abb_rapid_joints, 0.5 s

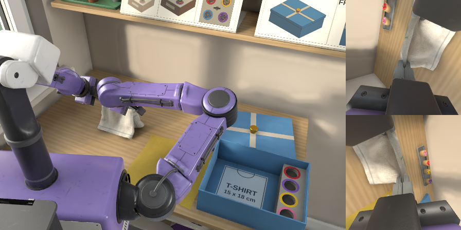R joints 116 37 77 120 -82 -100 45, 527 -100 138, 67 -11 -74, 68 -31 66, 5. L joints 161 -6 25 109 -5 -9 -72, 563 13 138, 60 -30 -74, -74 14 -66, 5. Torso joints 565. Base. Camera -364 -311 841, 77 4 -64, 7 -100 1
T_ROB_R: MoveAbsJ [116.4,37.4,76.7,119.8,-82.5,-100.0,45.4], vmax, fine, tool0;
T_ROB_R: g_MoveTo 5.1;
T_ROB_L: MoveAbsJ [160.7,-6.2,24.7,109.5,-4.8,-9.1,-71.8], vmax, fine, tool0;
T_ROB_L: g_MoveTo 4.8;
Set_torso [565.3];
Set_base [0.0,0.0,0.0];

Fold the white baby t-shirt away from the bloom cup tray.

T_ROB_R: MoveAbsJ [118.4,36.9,76.7,120.9,-81.9,-101.4,47.6], vmax, fine, tool0;
T_ROB_R: g_MoveTo 0.0;
T_ROB_L: MoveAbsJ [163.6,-6.3,24.9,111.2,-4.7,-8.1,-71.3], vmax, fine, tool0;
T_ROB_L: g_MoveTo 0.0;
